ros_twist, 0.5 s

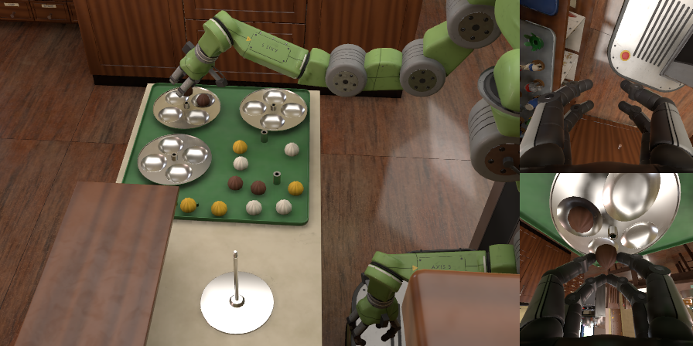R 755 -298 903, 51 -25 -83, 44 90 0, 27, tips 18 -21 146, 18 22 146, -18 6 146, -18 -6 146. L 213 187 560, 0 0 -100, -94 -34 0, 39, tips 18 27 147, 18 -27 147, -18 -27 147, -18 27 147. Base. Camera 397 997 1889, 8 -70 -71, -99 -12 1

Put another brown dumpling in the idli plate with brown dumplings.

right_twist: {linear: {x: 0.059, y: -0.042, z: -0.003}, angular: {x: 0.00, y: 0.00, z: -0.02}}
right_gripper: {position: 0.013}
right_thumb: {thumb_x: 0.000, thumb_y: 0.000, thumb_z: 0.000}
right_index: {index_x: 0.000, index_y: 0.000, index_z: 0.000}
right_middle: {middle_x: 0.000, middle_y: 0.000, middle_z: 0.000}
right_ring: {ring_x: 0.000, ring_y: 0.000, ring_z: 0.000}
left_twist: {linear: {x: 0.000, y: 0.000, z: 0.000}, angular: {x: 0.00, y: 0.00, z: 0.00}}
left_gripper: {position: 0.039}
left_thumb: {thumb_x: 0.000, thumb_y: 0.000, thumb_z: 0.000}
left_index: {index_x: 0.000, index_y: 0.000, index_z: 0.000}
left_middle: {middle_x: 0.000, middle_y: 0.000, middle_z: 0.000}
left_ring: {ring_x: 0.000, ring_y: 0.000, ring_z: 0.000}
cmd_vel: {linear: {x: 0.000, y: 0.000}, angular: {z: 0.000}}
